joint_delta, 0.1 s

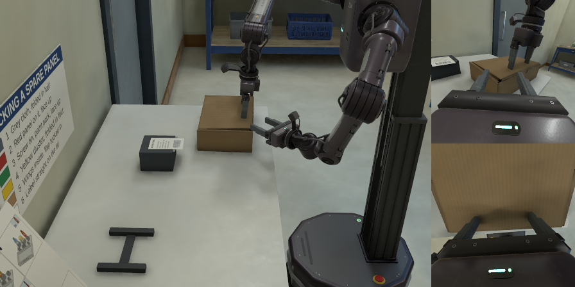R joints 95 14 -114 93 -66 -1 -10, 469 -24 906, 9 0 -100, -2 -100 0, 110. L joints 48 63 -125 107 59 16 -125, 413 137 922, 70 -72 -1, -72 -70 1, 62. Torso joints 781. Base. Camera 514 1660 1714, 3 -87 -50, -100 -3 0

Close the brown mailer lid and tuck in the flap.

R489497495493506492496501 L479511529505485510494500 B500500500
